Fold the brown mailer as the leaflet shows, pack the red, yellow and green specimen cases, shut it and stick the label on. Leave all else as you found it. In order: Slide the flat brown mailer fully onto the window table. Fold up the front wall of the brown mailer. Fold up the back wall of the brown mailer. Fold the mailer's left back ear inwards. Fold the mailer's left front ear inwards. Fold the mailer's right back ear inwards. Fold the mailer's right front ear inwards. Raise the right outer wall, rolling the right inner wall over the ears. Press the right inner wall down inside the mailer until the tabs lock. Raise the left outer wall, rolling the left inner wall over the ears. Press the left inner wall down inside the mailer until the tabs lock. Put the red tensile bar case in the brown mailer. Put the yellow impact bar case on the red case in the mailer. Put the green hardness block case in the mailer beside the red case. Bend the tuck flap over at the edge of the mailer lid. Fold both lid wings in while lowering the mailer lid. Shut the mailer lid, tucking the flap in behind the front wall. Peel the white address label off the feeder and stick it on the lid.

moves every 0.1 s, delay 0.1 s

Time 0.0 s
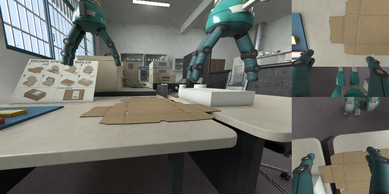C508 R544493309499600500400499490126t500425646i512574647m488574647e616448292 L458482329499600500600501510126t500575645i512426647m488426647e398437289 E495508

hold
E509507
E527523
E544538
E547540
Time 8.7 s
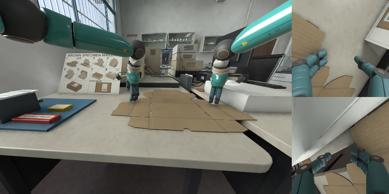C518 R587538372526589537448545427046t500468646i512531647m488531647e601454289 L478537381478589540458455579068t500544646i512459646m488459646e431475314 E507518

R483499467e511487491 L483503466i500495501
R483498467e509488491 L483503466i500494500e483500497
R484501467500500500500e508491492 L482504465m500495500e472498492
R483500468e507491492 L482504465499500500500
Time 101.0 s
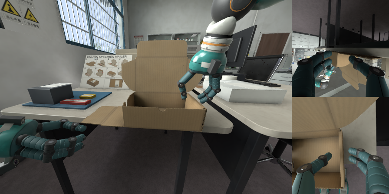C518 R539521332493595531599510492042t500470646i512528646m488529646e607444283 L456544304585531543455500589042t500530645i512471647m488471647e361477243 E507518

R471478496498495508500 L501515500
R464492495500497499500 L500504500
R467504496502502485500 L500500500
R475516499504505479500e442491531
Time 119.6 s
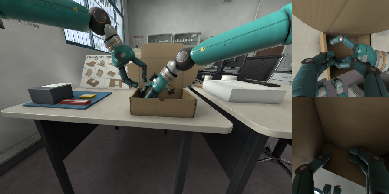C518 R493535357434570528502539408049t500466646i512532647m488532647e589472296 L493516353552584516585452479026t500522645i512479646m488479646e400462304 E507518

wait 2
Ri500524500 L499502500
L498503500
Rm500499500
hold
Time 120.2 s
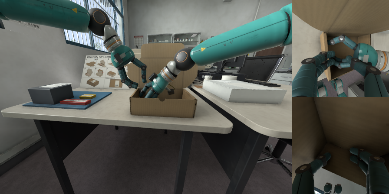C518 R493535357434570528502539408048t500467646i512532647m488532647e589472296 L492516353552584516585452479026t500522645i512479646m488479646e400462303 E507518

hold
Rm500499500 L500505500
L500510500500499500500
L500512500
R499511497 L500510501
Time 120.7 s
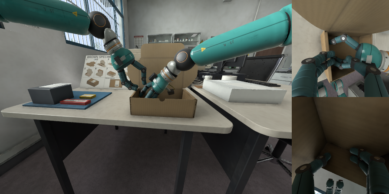C518 R493535357433569528502539408048t500467646i512532646m488532647e589473296 L492519353552584516585452480026t500522645i512479646m488479646e400463303 E507518

R498510497 L499507501
R496510498m500499500
R494510498t500499500 L499504501
R493509497 L499505501m500496502
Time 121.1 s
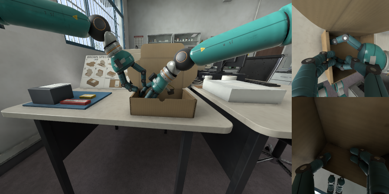C518 R493535357434570528502539408048t500467646i512532646m488533647e588472297 L492520353552584516585452480025t500522645i512479646m488482645e399464303 E507518

R493509497m500498500 L499511501
L498517501m500495503
Rt500498500m500497500 L498521500m500492504
L500524500i500499501m500488506
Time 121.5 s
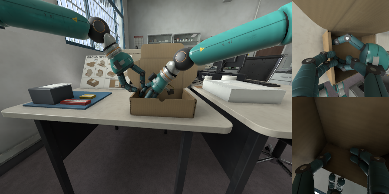C518 R493535357434570528502539408048t500468645i512532646m488533646e588472297 L491522354551584517585452479021t500522645i512481645m488488643e399465303 E507518

Ri500523501 L501523499i500496502m500483506
Rm500497500 L499518499i500493503m500478507
Rt500503500i500503501 L500507499i500491503m500473508
R497511500t500510498i500491499m500493499 L502496500i500490504m500470509
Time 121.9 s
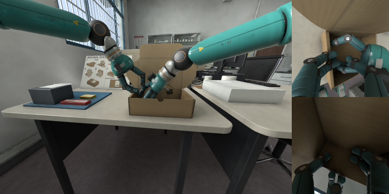C518 R492534356434570527502538408051t500466645i512537646m488532646e587472297 L491523353551584517585452479017t500522645i512485645m488493642e399466304 E507518

Rt500517496i500484498m500489498 L502489500i500491503m500470507
Rt500498501i500498501m500503501 L501486501i500498501m500475504
Rt500492502m500507502 L500491501i500502499
Ri500509503m500510502 Lm500492500
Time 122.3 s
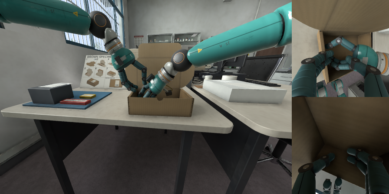C518 R491536356434570527503538407034t500475644i512525645m488526646e587473297 L493518353551584516585452480034t500522645i512476648m488466650e400463303 E507518

Ri500510503m500508502 Li500503499m500499499
Ri500511503m500506501 Lm500503498
Ri500512503m500504500 L498498500t500506500i500495499m500499497
Ri500513503m500502500 L488484502t500514500i500486499m500496497e491490494
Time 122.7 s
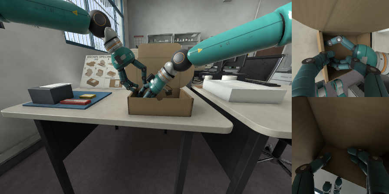C518 R491536356434570527502538408046t500467646i512526646m488534647e587473297 L492517353552584516585452480033t500523645i512479647m488465649e400463303 E507518

R503504499i500514503e501498500 L476471503500498500500t500517500i500482500m500494498e485482489
R510497499500498499500i500515503m500499500 L464476504498493501500t500513500
R519489499500496499500i500515502m500498499 L457488506496488502500m500498500
R529483497i500511500m500497499 L457499505493481503500
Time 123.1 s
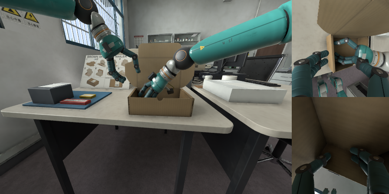C518 R493534356434570527504538408050t500467646i512532648m488536647e588471297 L482508354550585518586452484059t500538645i512463647m488461647e394457299 E507518

R535476496i500499499 L460503504491476504500
R530466492500499500500i500493499m500498500 L462505503490474505500
R523458490501497499500i500491499 L462506503489473505500
R522465489507490495500 L462506504490473505500
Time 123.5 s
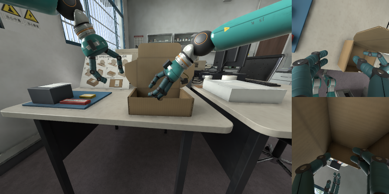C518 R507521353433570525507539408051t500467646i512537648m488533646e600466291 L462509356536590522587459525063t500540645i512460647m488460647e387454292 E507518

R525475489513482491500 L462506504490473505500
R526486491516477489500 L463506504490473505500e497493495
R525492492516476488500 L463505504489473505500
R523496492516477488500 L462505504489473505500
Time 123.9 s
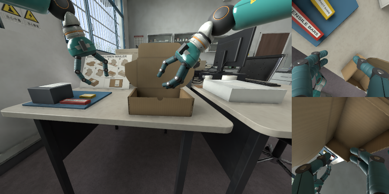C518 R518511349437574522537554424048t500467646i512533647m488532647e608460285 L445511357521596520571471565063t500541645i512460647m488460647e384451289 E507518

R523495493517476488500 L462506505490473506500
R523495493517476488500 L462506505490474506500
R523495492517477488500e511493489 L462506505490474505500
R524495492517477488500e512492487 L462506504490473505500
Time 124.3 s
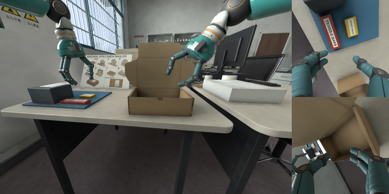C518 R528509346443580521569560458048t500467646i512533647m488532647e613458281 L427514359507599510540488591063t500541645i512460647m488460647e384451289 E507518

R525495490516477488500e513493485 L465505504491475505500
R530496483515479489500e518492478 L479503503494485503500
R535498476513481491500
R537499469507489495500
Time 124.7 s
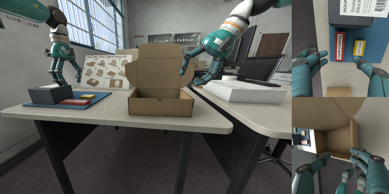C518 R539508341450583523585553494048t500467646i512533647m488532647e620456273 L415516360501600500512500599063t500541645i512460647m488460647e386452291 E507518

R537501463502496498500
R537502462
R534502464
R520502478
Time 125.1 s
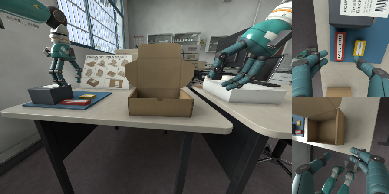C518 R558508324451584524587549507048t500467646i512533647m488532647e632453254 L415516360500600500512500599063t500541645i512460647m488460647e386452291 E507518

R506501493
hold
hold
hold
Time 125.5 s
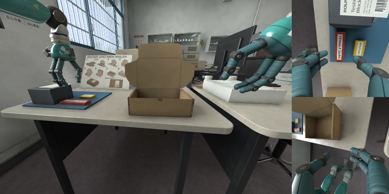C518 R561508320451584524587549506048t500467646i512533647m488532647e634451246 L415516360500600500512500599063t500541645i512460647m488460647e386452291 E507518

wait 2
L500500499
hold
L500499500
hold
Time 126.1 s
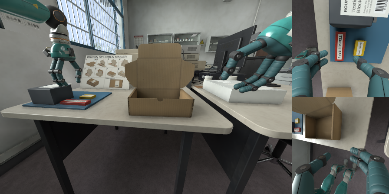C518 R561508320451584524587549506048t500467646i512533647m488532647e634451247 L415516360500600500512500599063t500541645i512460647m488460647e386452291 E507518

hold
L500518500
L499535500
L499538501
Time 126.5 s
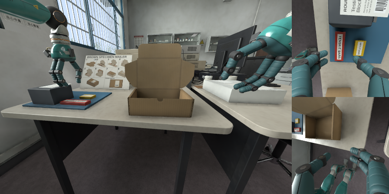C518 R561508320451584524587549506048t500467646i512533647m488532647e634451247 L415517360500600500512500599063t500541645i512460647m488460647e386453292 E507518

L500532501
L500529500
L500526500
L500516500
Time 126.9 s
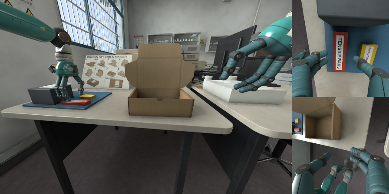C518 R561508320451584524587549506048t500467646i512533647m488532647e634451247 L415534360500600500512500599063t500541645i512460647m488460647e387459293 E507518

L500505500
hold
hold
Lt500495500i500505500m500505500
hold
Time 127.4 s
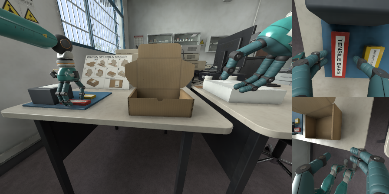C518 R561508320451584524587549506048t500467646i512533647m488532647e634451247 L415538360500600500512500599063t500541645i512460647m488460647e387461293 E507518

Lt500495500i500505500m500505500
Lt500495500i500505500m500505500
Lt500495500i500505500m500505500
Lt500495500i500505500m500505500
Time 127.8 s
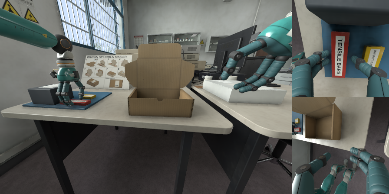C518 R561508320451584524587549506048t500467646i512533647m488532647e634451247 L415538360500600500512500599053t500535645i512466647m488465647e387461293 E507518

Lt500495500i500505500m500505500
Lt500495500i500505500m500505500
Lt500495500i500505500m500505500
Lt500495500i500505500m500506500
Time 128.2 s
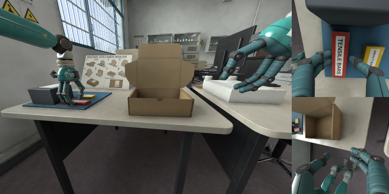C518 R561508320451584524587549506048t500467646i512533647m488532647e634451247 L415538360500600500512500599043t500530645i512470647m488470647e387461293 E507518

Lt500499500i500502500m500506500
Lt500495499i500504499m500504499
Lt500489496i500508497m500508497
Lt500483494i500512496m500511496
L500491500t500484495i500511497
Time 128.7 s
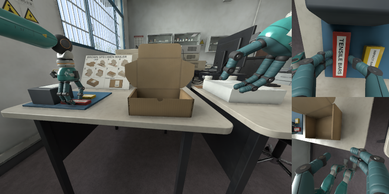C518 R561508320451584524587549506048t500467646i512533647m488532647e634451247 L415538360500600500512500599035t500527645i512474646m488474647e387461293 E507518

L500476500i500512497m500512497
L500464500
L501461500
L500462500
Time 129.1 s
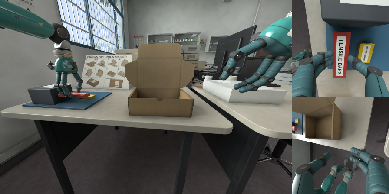C518 R561508320451584524587549506048t500467646i512533647m488532647e634451247 L415527360500600500512500599035t500526645i512474646m488474646e386458292 E507518

L500462500
L500471500
L500486500
hold
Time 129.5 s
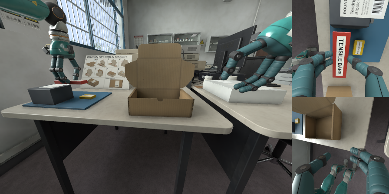C518 R561508320451584524587549506048t500467646i512533647m488532647e634451247 L415513360500600500512500599035t500526645i512474646m488474646e386452291 E507518

L500500500
hold
L513500499e504497502
Re500499500 L536500497500499500500e512496508
L552500495
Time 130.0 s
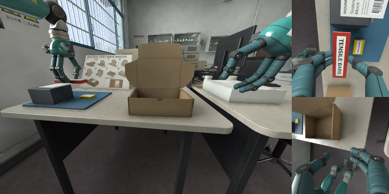C518 R561508321451584524587549506048t500467646i512533647m488532647e634451247 L417513360500600500512500599035t500526645i512474646m488474646e387451292 E507518

L556499494500499500500
L555501494
R500500500 L555500495500499500500
L556500494
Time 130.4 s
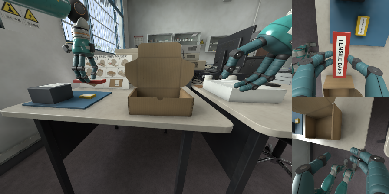C518 R561508321451584524587549506048t500467646i512533647m488532647e634450247 L438513358500600500510500599035t500526645i512474646m488474646e395451299 E507518

L556500494
L555500495500499500500e534498517
L555499495e539497517
L555499495
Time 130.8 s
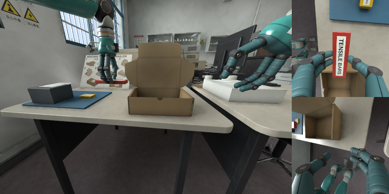C518 R561507321451584524587549506048t500467646i512533647m488532647e634450247 L465513355500600500509500600035t500526645i512474646m488474646e409451307 E507518

L555500494500499499500
L555501494
L555500495500499500500
L555500495
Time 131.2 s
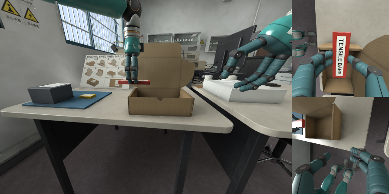C518 R561508321451584524587549506048t500467646i512533647m488532647e634450247 L487513353500600500508500600035t500526645i512474646m488474646e427452313 E507518

L556500494
L551505495
L542516497500499499500
L528528499
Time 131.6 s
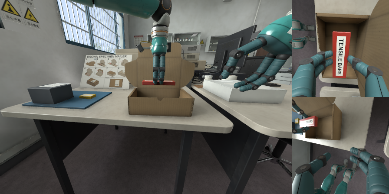C518 R561508321451584524587549506048t500467646i512533647m488532647e634450247 L514514351500600499507501600035t500526645i512474646m488474646e450453314 E507518

L512538501501500500500
L502540502501500500500
L500535502
L500528501
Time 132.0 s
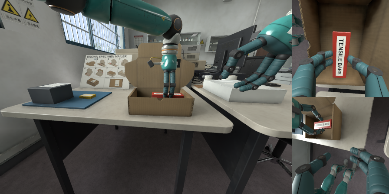C518 R561508321451584524587549506048t500467646i512533647m488532647e634450247 L521527351500600500506500600035t500526645i512474646m488474646e458462314 E507518

L500523500
L500516500
L500506500
hold
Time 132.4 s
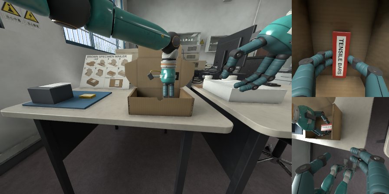C518 R561508321451584524587549506048t500467646i512533647m488532647e634450247 L522539351500600500506500600035t500526645i512474646m488474646e459468314 E507518

hold
Lt500488497i500509498m500509498
Lt500496499i500503499m500503499
Lt500501500i500499500m500499500
Lt500502500i500498500m500498500
Lt500503500i500497500m500497500
Lt500504500i500496500m500496500
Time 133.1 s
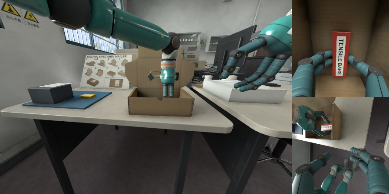C518 R561508321451584524587549506048t500467646i512533647m488532647e634450247 L522539352500600500506500600038t500528645i512473646m488473647e458468314 E507518

Lt500506500i500495500m500495500
L500500500
Li500497500m500497500
hold
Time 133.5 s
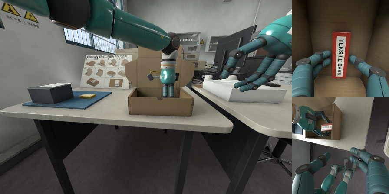C518 R561508321451584524587549506048t500467646i512533647m488532647e634450247 L522540351500600500506500600048t500533645i512468646m488468647e458468314 E507518

L500496500
L500476499
L500455499
L498446498
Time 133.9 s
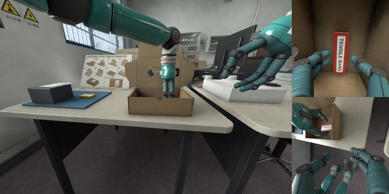C518 R561508321451584524587549506048t500467646i512533647m488532647e634450247 L522532351500600500506500600050t500534645i512467646m488467647e458466314 E507518

L491450498
L473466500e473477502
L454485502e456486503
L445496502499501500500e449493501
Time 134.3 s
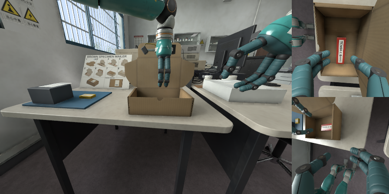C518 R561508321451584524587549506048t500467646i512533647m488532647e634450247 L513514351500600501506499600050t500534645i512467646m488467646e451454314 E507518

L444498502
L445499501
L445499502500501501500
L445499503
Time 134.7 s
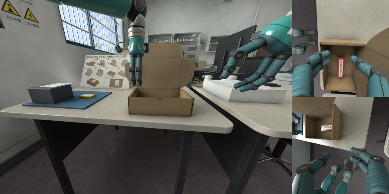C518 R561508320451584524587549506048t500467646i512533647m488532647e634450247 L488514351500600500507500600050t500534645i512467646m488467646e428451313 E507518

L445499503499501500500
L446500508
L448500513500501500500
L450501520
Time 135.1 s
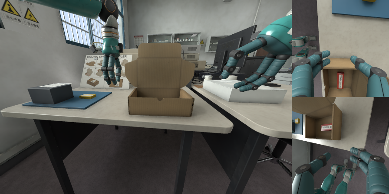C518 R561508320451584524587549506048t500467646i512533647m488532647e634450247 L464513354500600500509500600050t500534645i512467646m488467646e409451307 E507518

L451502526500501501500
L453502529500502501500
L454503530e496501497
L454503530501501500500
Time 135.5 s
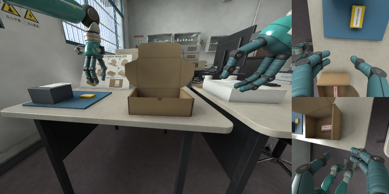C518 R561508320451584524587549506048t500467646i512533647m488532647e634450247 L445514363500600499511501599050t500534645i512467646m488467647e402453303 E507518

L454502530
L454502530501501500500
L457502528
L474502517500501501500
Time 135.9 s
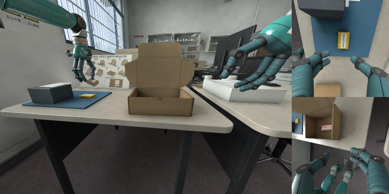C518 R561507321451584524587549506048t500467646i512533647m488532647e634450247 L424515377501600500512500599050t500534645i512467646m488467647e404455305 E507518

L492501506
hold
hold
L499517500t500505500i500495500m500495500
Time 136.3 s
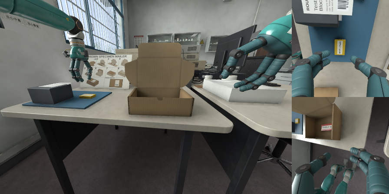C518 R561507321451584524587549506048t500467646i512533647m488532647e634450247 L418515381500600499513501599050t500534645i512467646m488467647e408457307 E507518

L499535500t500509500i500492500m500492500
L500538500500499500500i500492500m500492500
L500532501
L500529500
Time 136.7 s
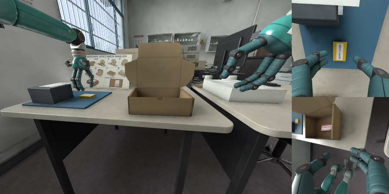C518 R561507321451584524587549506048t500467646i512533647m488532647e634450247 L418528381500600500512500599065t500542645i512460646m488460647e407462307 E507518

L500526500
L500516500
L500505500
hold
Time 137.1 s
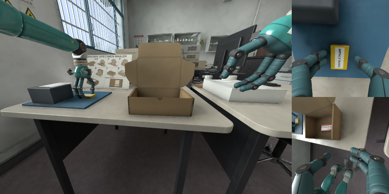C518 R561507321451584524587549506048t500467646i512533647m488532647e634450247 L417537381500600500512500599067t500543645i512458646m488458647e408467308 E507518

hold
Lt500495500i500505500m500505500
hold
Lt500495500i500505500m500505500
Lt500495500i500505500m500505500
Lt500495500i500505500m500505500
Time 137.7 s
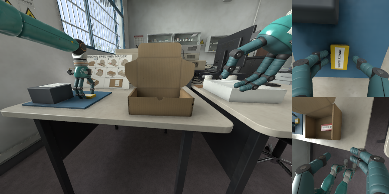C518 R561507321451584524587549506048t500467646i512533647m488532647e634450247 L417537381500600500512500599059t500539645i512462646m488462647e408467308 E507518

Lt500495500i500505500m500505500
Lt500495500i500505500m500505500
Lt500496500i500505500m500505500
Lt500495500i500505500m500505500
